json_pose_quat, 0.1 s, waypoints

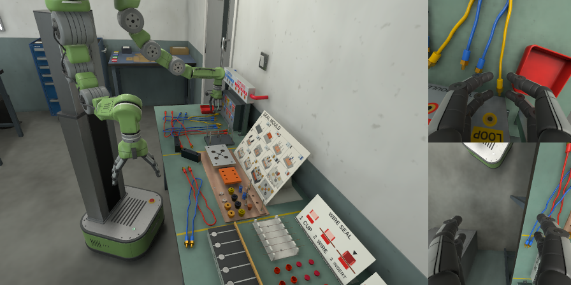R 406 -419 187, 0 0 -100, 82 57 0, 126, tips 18 -74 147, 18 74 147, -18 74 147, -18 -74 147. L 471 540 49, -3 -3 -100, -65 76 0, 22, tips 19 19 147, 18 -19 147, -18 -19 146, -18 19 147. Base. Camera 801 -1021 756, -17 83 -52, 97 24 6
{"right": {"position": [0.406, -0.419, 0.187], "rotation": [0.000, 0.463, 0.886, -0.001], "gripper": 0.126, "thumb": [0.018, -0.074, 0.147], "index": [0.018, 0.074, 0.147], "middle": [-0.018, 0.074, 0.147], "ring": [-0.018, -0.074, 0.147]}, "left": {"position": [0.471, 0.540, 0.049], "rotation": [0.022, 0.348, -0.937, 0.008], "gripper": 0.022, "thumb": [0.019, 0.019, 0.147], "index": [0.018, -0.019, 0.147], "middle": [-0.018, -0.019, 0.146], "ring": [-0.018, 0.019, 0.147]}, "base": [0.000, 0.000, 0.000]}

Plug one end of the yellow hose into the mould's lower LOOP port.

{"right": {"position": [0.407, -0.419, 0.187]}, "left": {"position": [0.471, 0.540, 0.045], "rotation": [0.027, 0.348, -0.937, -0.003], "gripper": 0.021, "index": [0.018, -0.017, 0.147], "middle": [-0.018, -0.018, 0.146], "ring": [-0.018, 0.018, 0.147]}}
